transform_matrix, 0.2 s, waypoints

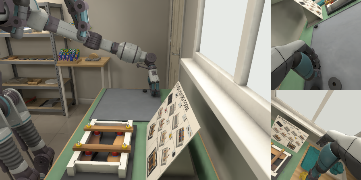R 498 -461 532, 0 0 -100, 100 0 0, 119, tips 21 -14 152, 30 130 154, 6 130 155. L 759 453 27, 1 1 -100, -35 94 1, 24, tips 21 -35 153, 34 -79 154, 9 -81 154. Base. Camera 699 -873 561, -5 93 -36, 100 5 -1
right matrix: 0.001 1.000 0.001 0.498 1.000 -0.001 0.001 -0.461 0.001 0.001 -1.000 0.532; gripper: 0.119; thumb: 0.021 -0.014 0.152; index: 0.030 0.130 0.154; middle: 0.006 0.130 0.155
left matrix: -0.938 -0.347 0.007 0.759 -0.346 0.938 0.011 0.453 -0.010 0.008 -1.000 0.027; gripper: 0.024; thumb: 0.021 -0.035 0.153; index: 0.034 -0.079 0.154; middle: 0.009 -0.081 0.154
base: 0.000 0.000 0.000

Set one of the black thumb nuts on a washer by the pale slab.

right matrix: 0.000 1.000 0.000 0.498 1.000 0.000 0.000 -0.462 0.000 0.000 -1.000 0.533
left matrix: -0.938 -0.346 0.007 0.749 -0.346 0.938 0.011 0.416 -0.010 0.008 -1.000 0.040; gripper: 0.009; thumb: 0.022 -0.048 0.150; index: 0.033 -0.072 0.152; middle: 0.009 -0.076 0.152
